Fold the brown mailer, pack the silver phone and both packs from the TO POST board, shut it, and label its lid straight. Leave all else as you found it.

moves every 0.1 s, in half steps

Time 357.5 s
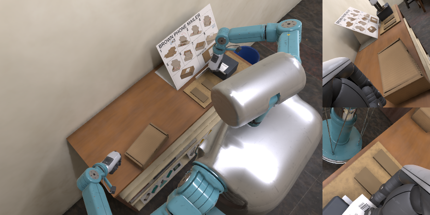C561 R558777461529591531437542434000t515539625i521552626m504553626e617696442 L432768328504600508463509408000t521456580i517452625m507457574e454710243

Rt501509496i499493497m500499498
Rt502515493i499491495m500497497
Ri499491496
Ri499490496
hold
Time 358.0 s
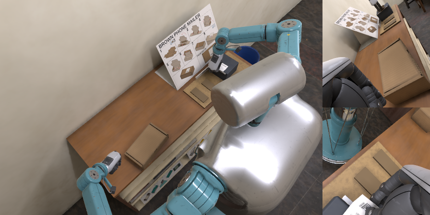C561 R558777461529591530437542434000t515541623i521551625m504553624e617696442 L432769328504600508463509408000t521456580i517452625m507457574e454710243

Rt501513495
hold
R502496501
R502492504
R504490505
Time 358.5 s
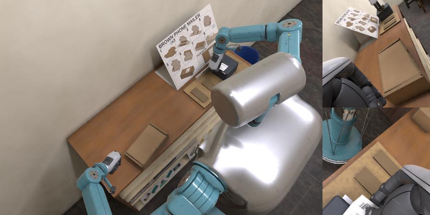C561 R558776461529591530437542434000t515541623i521551625m504553624e618696442 L432768328504600508463509408000t521456580i517452625m507457574e454710243

R504490505
R506490506
R505486507
R507482508
R508480507
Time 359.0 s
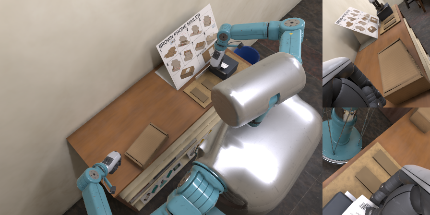C561 R560772463529591531437542434000t515541623i521551625m504553624e619694441 L432769328504600508463509408000t521456580i517452625m507457574e454710243

R508480507
R507478508
R507474508
R508466507
R506462506
